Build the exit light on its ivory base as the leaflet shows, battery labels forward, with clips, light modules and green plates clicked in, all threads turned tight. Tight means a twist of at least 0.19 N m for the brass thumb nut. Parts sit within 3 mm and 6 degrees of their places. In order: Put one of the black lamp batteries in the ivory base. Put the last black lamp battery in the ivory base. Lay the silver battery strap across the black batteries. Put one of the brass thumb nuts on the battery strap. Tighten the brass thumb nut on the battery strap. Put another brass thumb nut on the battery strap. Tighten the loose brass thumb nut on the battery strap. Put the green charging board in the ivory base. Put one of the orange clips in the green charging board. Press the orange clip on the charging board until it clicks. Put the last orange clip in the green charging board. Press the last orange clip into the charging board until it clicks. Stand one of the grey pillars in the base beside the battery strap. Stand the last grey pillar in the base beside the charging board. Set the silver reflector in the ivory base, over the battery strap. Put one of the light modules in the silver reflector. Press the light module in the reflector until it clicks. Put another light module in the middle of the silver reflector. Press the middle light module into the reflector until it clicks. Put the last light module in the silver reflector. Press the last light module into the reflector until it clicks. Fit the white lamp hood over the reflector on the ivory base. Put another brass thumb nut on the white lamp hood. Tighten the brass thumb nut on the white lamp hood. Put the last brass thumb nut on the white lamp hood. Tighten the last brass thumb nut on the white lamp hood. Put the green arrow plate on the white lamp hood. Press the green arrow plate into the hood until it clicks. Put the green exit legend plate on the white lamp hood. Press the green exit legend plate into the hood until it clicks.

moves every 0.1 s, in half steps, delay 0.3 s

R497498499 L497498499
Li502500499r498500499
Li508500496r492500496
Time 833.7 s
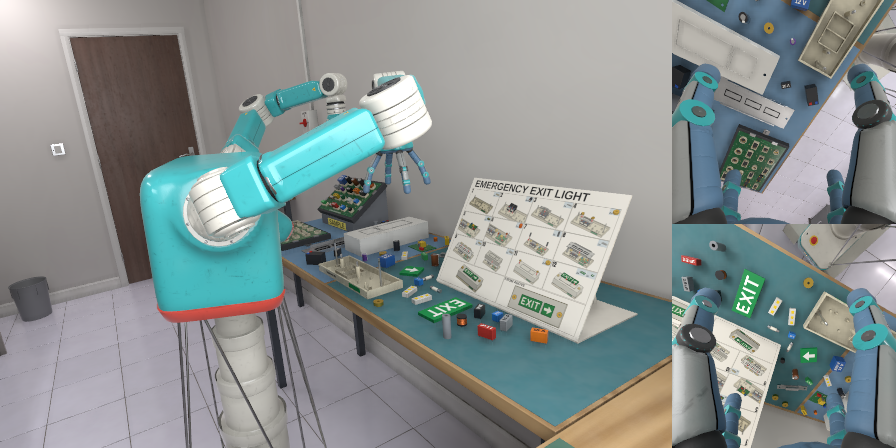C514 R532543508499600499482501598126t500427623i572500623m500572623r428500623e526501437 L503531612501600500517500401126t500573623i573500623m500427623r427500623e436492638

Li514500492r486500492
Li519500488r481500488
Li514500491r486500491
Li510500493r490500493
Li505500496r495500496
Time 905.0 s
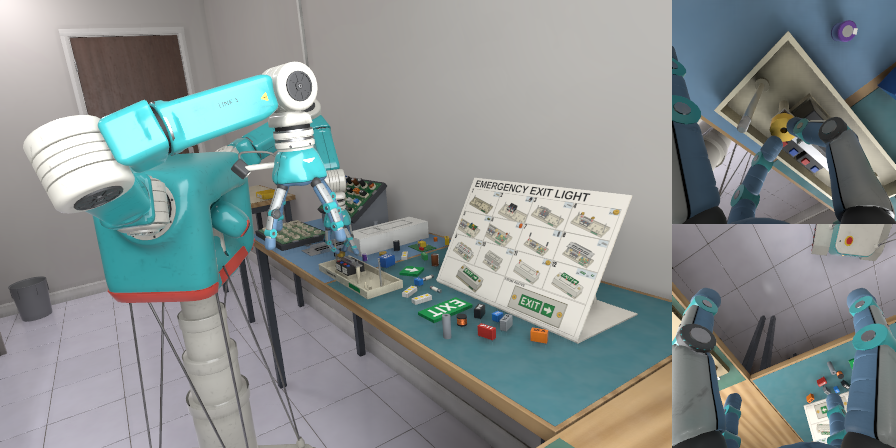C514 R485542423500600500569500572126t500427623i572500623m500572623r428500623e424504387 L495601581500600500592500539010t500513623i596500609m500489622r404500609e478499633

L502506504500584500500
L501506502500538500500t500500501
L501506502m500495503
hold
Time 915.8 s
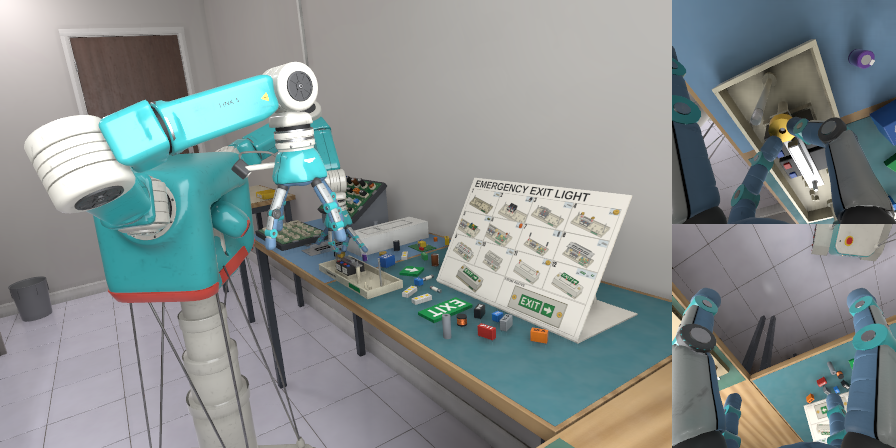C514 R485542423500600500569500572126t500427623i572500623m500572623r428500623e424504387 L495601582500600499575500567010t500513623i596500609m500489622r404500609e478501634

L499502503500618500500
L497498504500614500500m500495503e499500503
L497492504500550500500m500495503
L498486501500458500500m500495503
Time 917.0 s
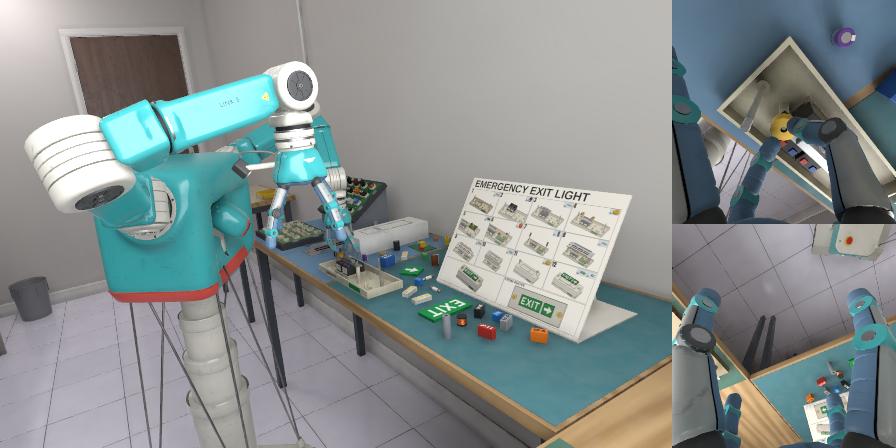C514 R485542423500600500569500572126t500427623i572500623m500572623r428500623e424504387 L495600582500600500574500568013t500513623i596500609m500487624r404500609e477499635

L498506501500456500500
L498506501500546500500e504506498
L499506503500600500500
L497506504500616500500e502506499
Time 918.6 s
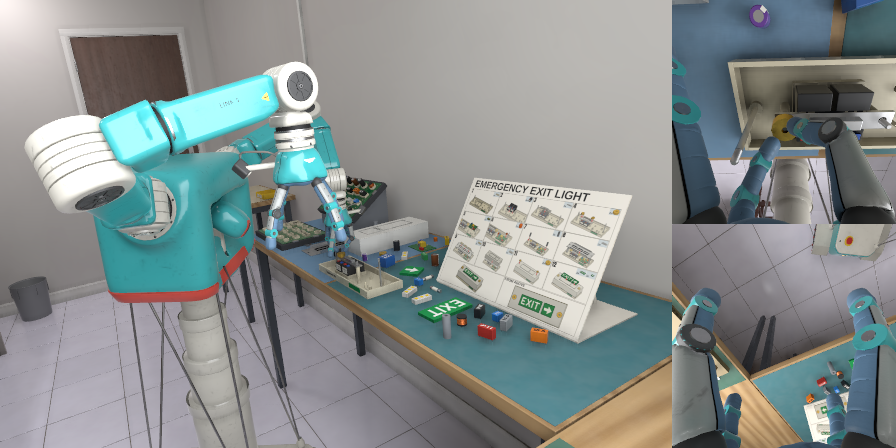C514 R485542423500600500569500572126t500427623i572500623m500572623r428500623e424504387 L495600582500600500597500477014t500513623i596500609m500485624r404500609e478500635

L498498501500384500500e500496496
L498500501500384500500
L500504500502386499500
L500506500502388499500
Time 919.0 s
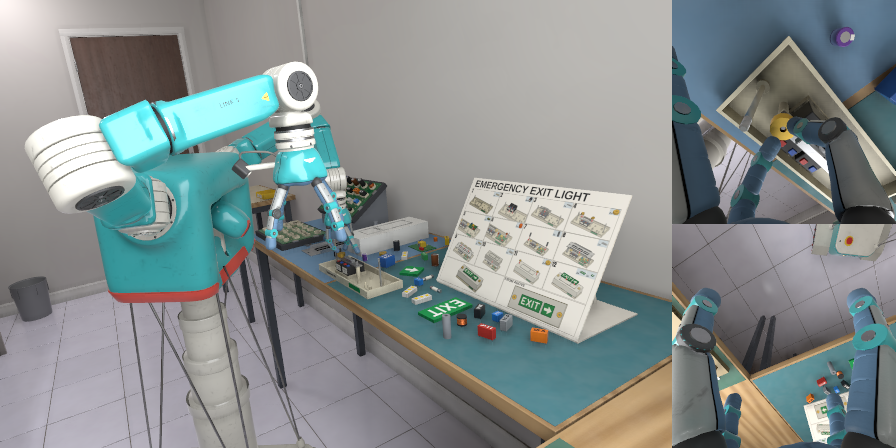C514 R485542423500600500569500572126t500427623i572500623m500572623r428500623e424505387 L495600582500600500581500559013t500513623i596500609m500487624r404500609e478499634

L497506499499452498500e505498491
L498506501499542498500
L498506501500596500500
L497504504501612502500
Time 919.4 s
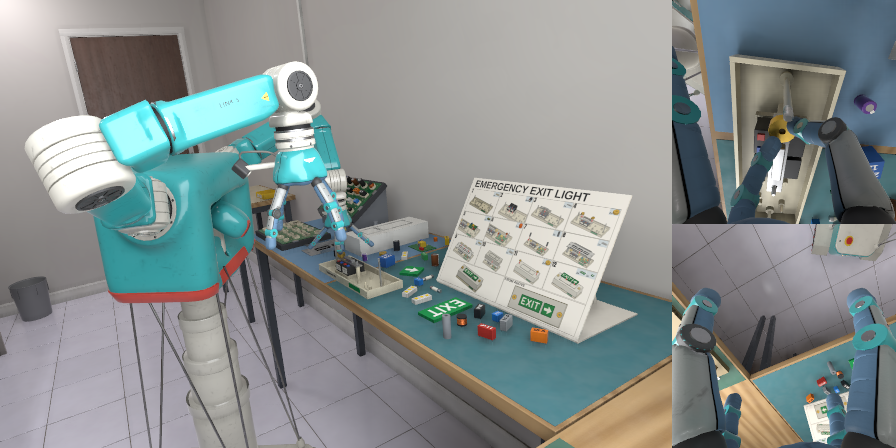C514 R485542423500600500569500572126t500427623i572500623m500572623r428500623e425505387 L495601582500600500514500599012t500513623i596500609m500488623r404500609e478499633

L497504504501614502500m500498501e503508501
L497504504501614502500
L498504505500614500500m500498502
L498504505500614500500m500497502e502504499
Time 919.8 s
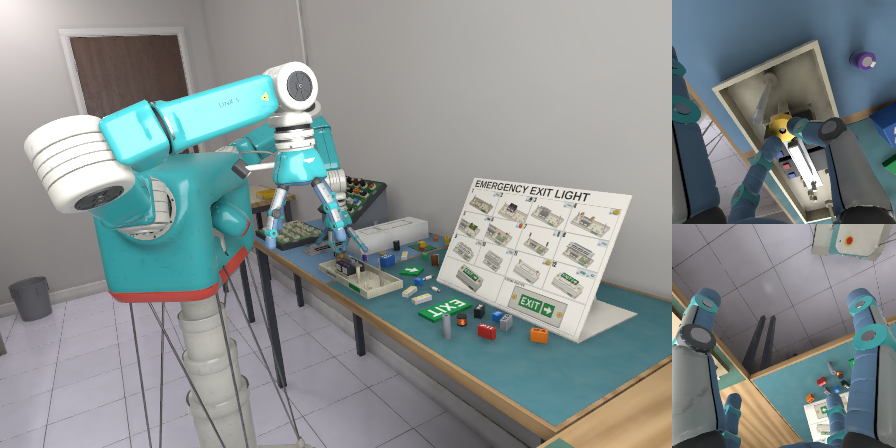C514 R485542423500600500569500572126t500427623i572500623m500572623r428500623e424504387 L495601582500600499573500568011t500513623i596500609m500489622r404500609e478499633

L498504505502612499500
L500504504502612499500
L500504504500582500500m500496502
L500504504500536500500
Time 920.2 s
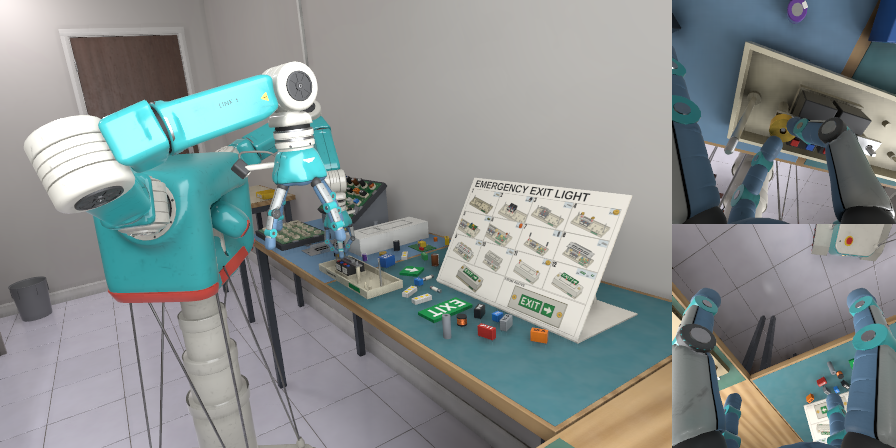C514 R485542423500600500569500572126t500427623i572500623m500572623r428500623e424504387 L495602582500600500598500481011t500513623i596500609m500489622r404500609e478500634

hold
Lm500496503
Lt500502500m500493503
L500500504t500512500m500483503
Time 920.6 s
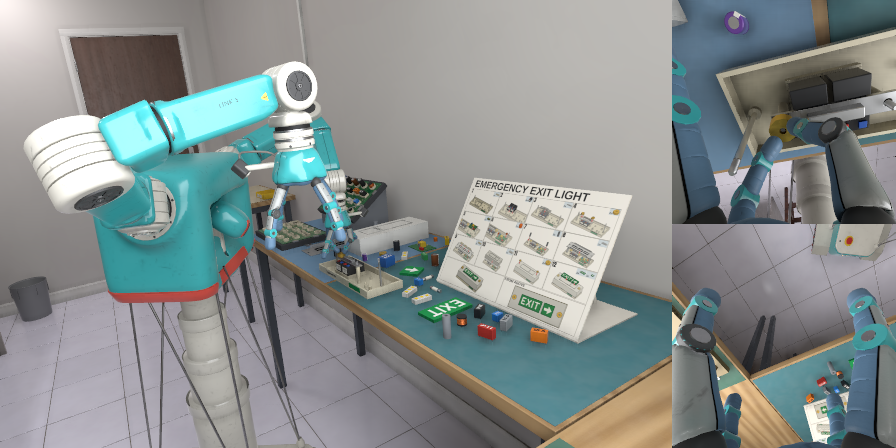C514 R485542423500600500569500572126t500427623i572500623m500572623r428500623e424504387 L495602582500600500586500448011t500513623i596500609m500489622r404500609e478501634

L500494504t500513499m500479502
L500494504500482500500t500508500m500479502
L498494501500452500500m500494499e500494496
L498496501500436500500m500503499
L500496500500432500500m500506499
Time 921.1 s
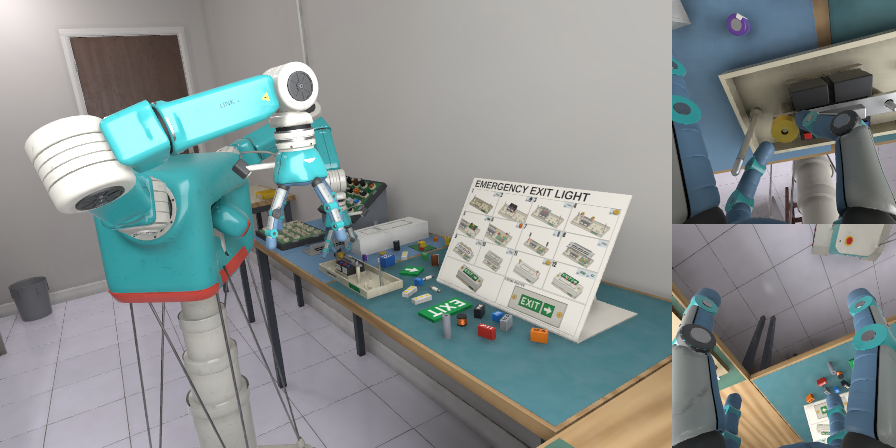C514 R485542423500600500569500572126t500427623i572500623m500572623r428500623e424505387 L495601582500600500586500450036t500524623i596500609m500474624r404500609e478500635

L500502500500432500500
L500510500502432499500e507504492
L497514499502452499500e509502487
L497512499500478500500
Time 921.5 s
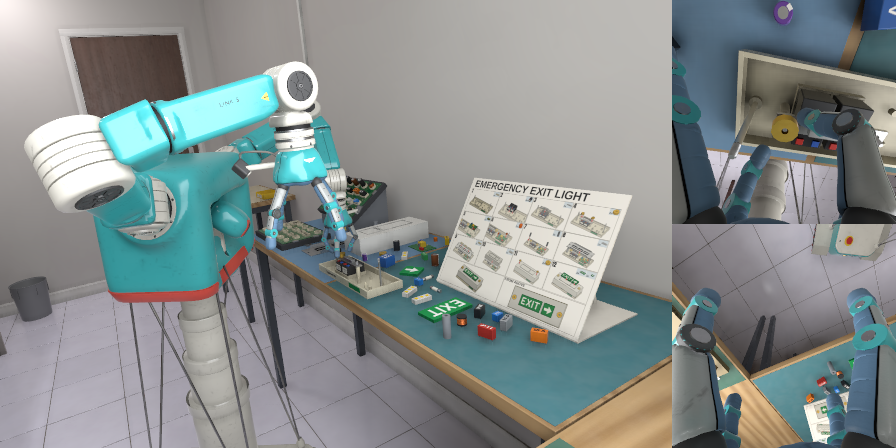C514 R485542423500600500569500572126t500427623i572500623m500572623r428500623e424504387 L495601582500600500600500495037t500525623i596500609m500474623r404500609e478500635

L498506501
hold
hold
L497498499t500498500m500502500
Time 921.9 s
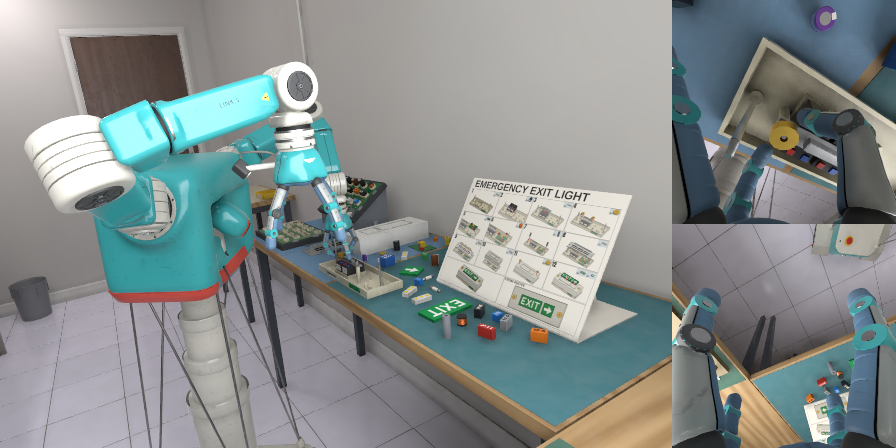C514 R485542423500600500569500572126t500427623i572500623m500572623r428500623e424504387 L495604582500600500597500524036t500525623i596500609m500475623r404500609e479501633

L496498497t500495500m500505500
Lt500495500m500505500
Lt500495500m500505500
Lt500495500m500505500
Lt500495500m500505500
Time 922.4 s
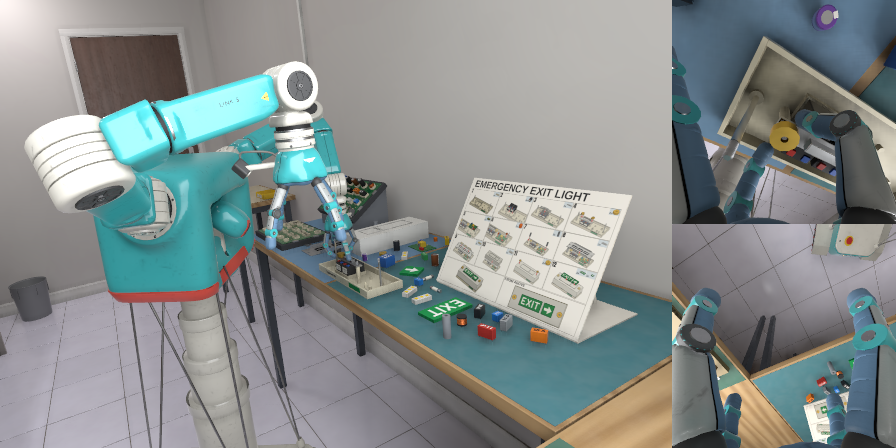C514 R485542423500600500569500572126t500427623i572500623m500572623r428500623e424504387 L495604582500600500597500523028t500520623i596500609m500479623r404500609e479501633

Lt500500499m500506500
L500498500500504500500t500495498m500506498
L500498500500516500500t500487494i498500502m500516491r502500502
L500498500500530500500t500480489i495500504m500525483r505500504
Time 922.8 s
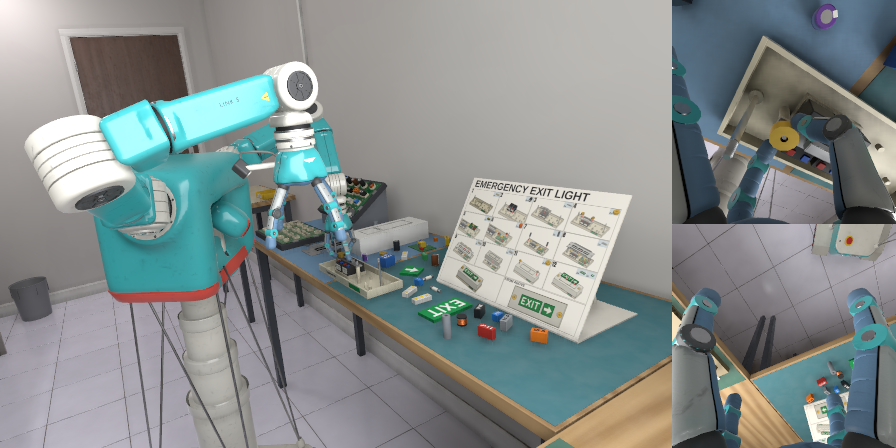C514 R485542423500600500569500572126t500427623i572500623m500572623r428500623e424504387 L495604582500600500597500523022t500517624i596500609m500482624r404500609e479501633

L498498501500536500500t500479488i493500505m500528481r507500505
L498498501500538500500i495500504m500528481r505500504
L498498501500538500500i495500504r505500504
L498498501500536500500i494500504r506500504
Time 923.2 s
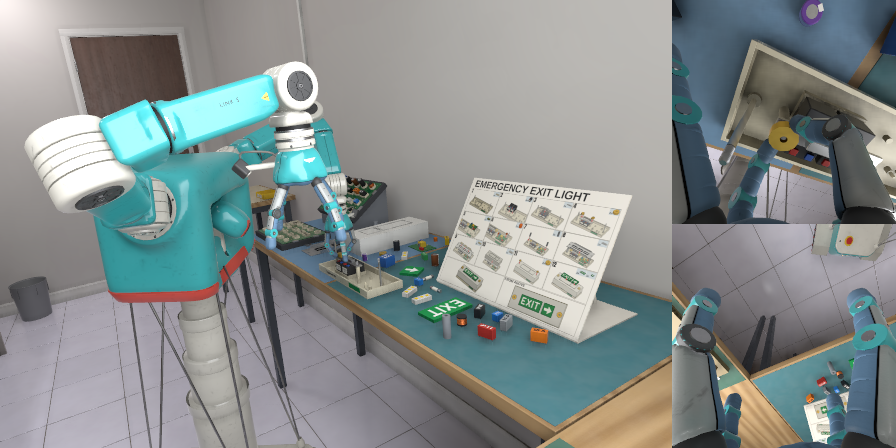C514 R485542423500600500569500572126t500427623i572500623m500572623r428500623e424504387 L495604582500600500600500508018t500516623i593500611m500484623r407500612e480501633

L498498501500536500500e500498500
L498498501500534500500i494500504r505500503
L498498501500522500500i494500503r506500503
hold
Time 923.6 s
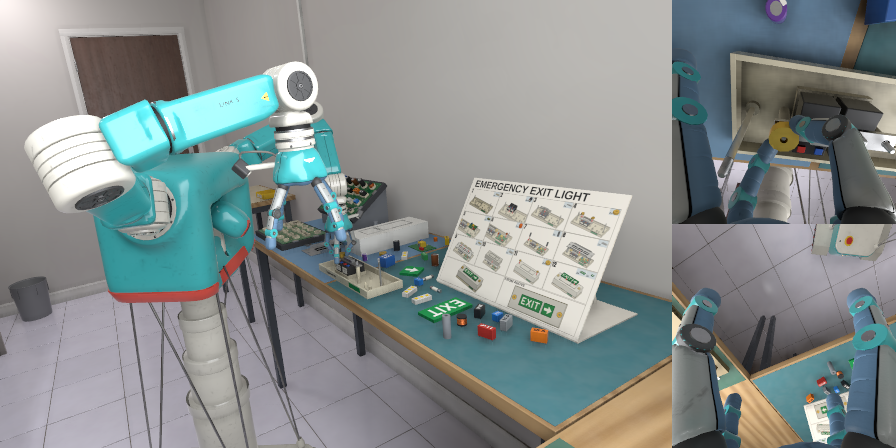C514 R485542423500600500569500572126t500427623i572500623m500572623r428500623e424504387 L495604582500600500598500480018t500515623i586500617m500484623r414500617e479502633

Lr505500503
Li496500502r505500502
hold
hold
L498496501500510500500
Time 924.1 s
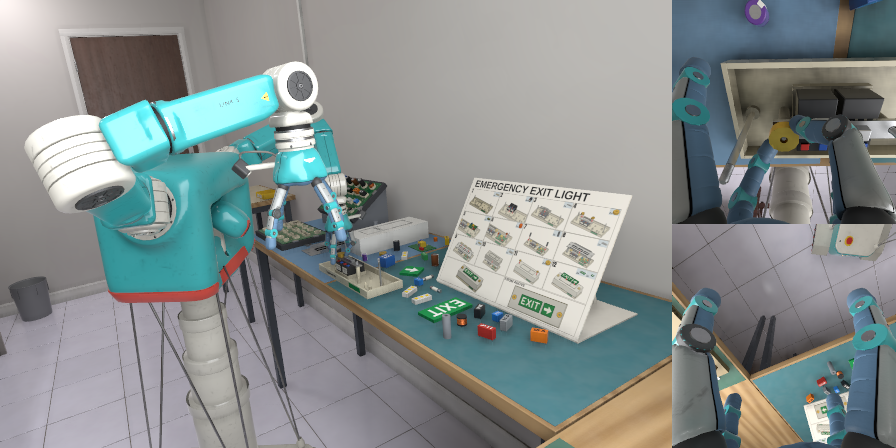C514 R485542423500600500569500572126t500427623i572500623m500572623r428500623e424504387 L495604582500600500595500468018t500515623i579500620m500484623r421500621e479502633

L498496501500520500500
L498498501500524500500
L498498501500522500500
L498498501500514500500
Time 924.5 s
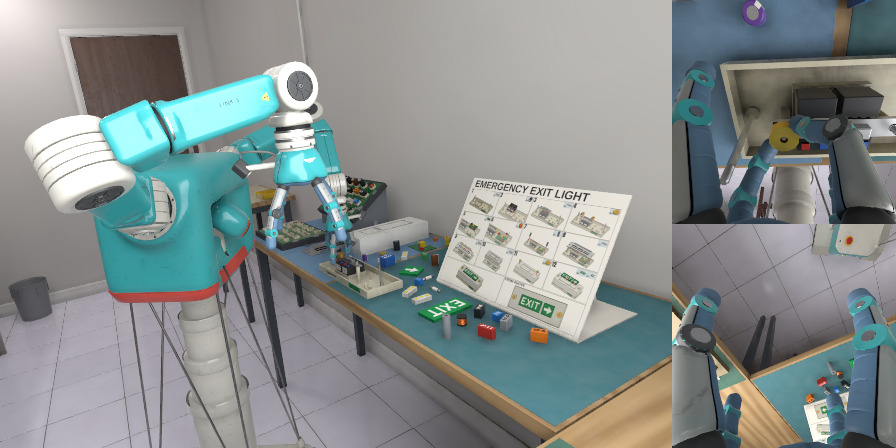C514 R485542423500600500569500572126t500427623i572500623m500572623r428500623e424504387 L495604582500600500592500462018t500516623i576500622m500484623r425500622e479502633

hold
hold
L498496501500500500500t500485492m500522487
L498496501500492500500t500495498m500508497
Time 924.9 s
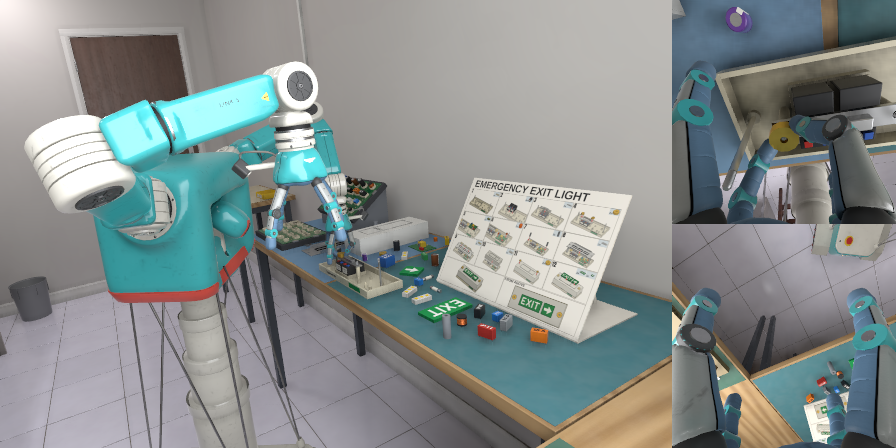C514 R485542423500600500569500572126t500427623i572500623m500572623r428500623e424504387 L495604582500600500588500452018t500516623i576500622m500484623r425500622e479502633

L498494501500460500500t500501500m500499500e499494498
L498490501499426498500t500502500m500498500
L500494500499408498500t500503499m500497499e499494494
L500502500500410500500t500503499m500496499
L499502498500444500500t500506500i510500495m500494500r490500495
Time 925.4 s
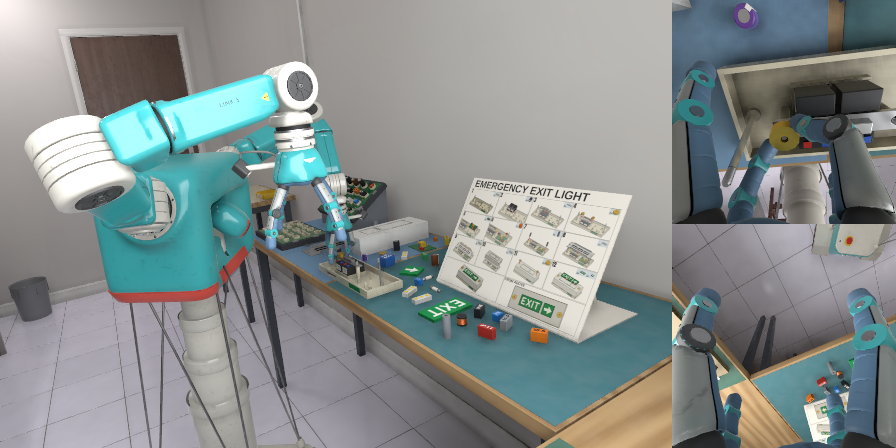C514 R485542423500600500569500572126t500427623i572500623m500572623r428500623e424504387 L495604582500600500594500465021t500517624i576500622m500483624r425500622e479501633

L499498498500480500500i513500493r486500492
Lt500503500i514500491
Li510500492m500499500r490500493
L498498501t500495500i508500493m500504500r490500493
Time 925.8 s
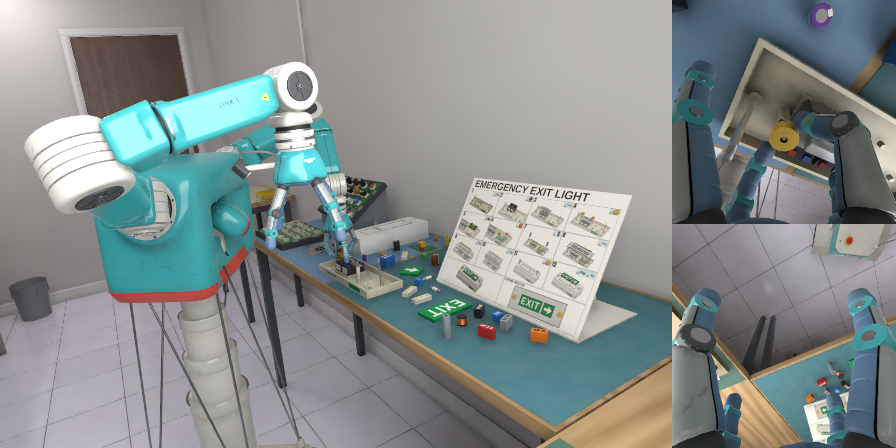C514 R485542423500600500569500572126t500427623i572500623m500572623r428500623e424505387 L495604582500600500598500522029t500521623i578500621m500479623r423500621e479501633

Lm500505500
Lt500495500m500505500
Lt500495500m500505500
Lt500495500m500505500
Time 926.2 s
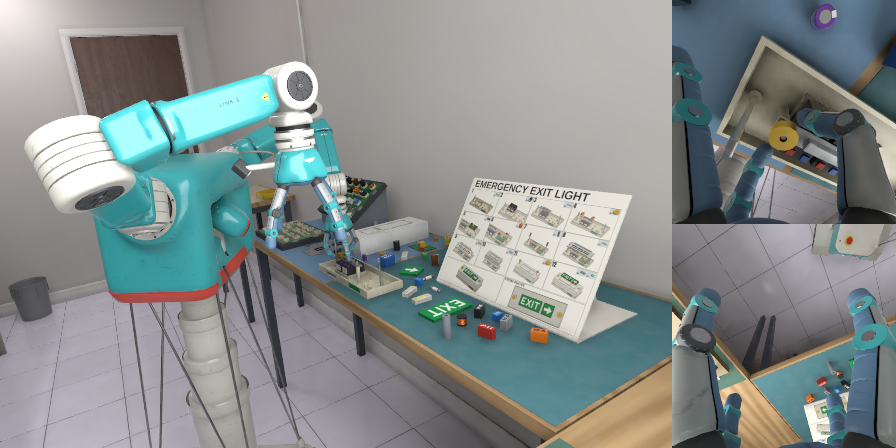C514 R485542423500600500569500572126t500427623i572500623m500572623r428500623e424505387 L495604582500600500597500523033t500523623i590500614m500476623r408500612e479501633

Lt500499500m500505500
Lt500495498i503500497m500507497
Lt500488493i501500499m500518490r503500502
L498498501500502500500t500481488i498500501m500526482r505500505
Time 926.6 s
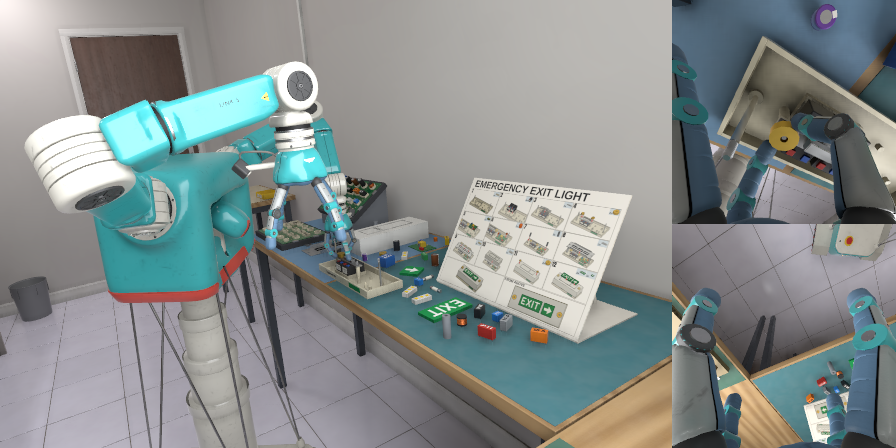C514 R485542423500600500569500572126t500427623i572500623m500572623r428500623e424505387 L495604582500600500597500523022t500518624i593500612m500482624r404500608e479501633

L498498501500516500500t500480488i496500503m500527482r505500504
L498498501500530500500i496500503m500527482r505500504
L500498500500536500500i498500502r505500504
L499498498500538500500i499500501r505500504
L498496496500538500500r506500504
